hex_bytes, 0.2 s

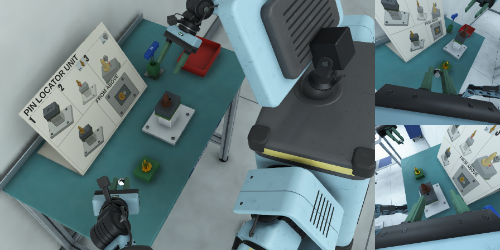R -63 961 849, -48 67 -56, -77 -1 64, 60. L -185 990 446, -4 57 82, 100 1 5, 21. Base. Camera 2023, 0 84 54, 100 0 0

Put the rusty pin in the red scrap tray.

86969F9037CB90A83D753800800800800800800FFF800800800
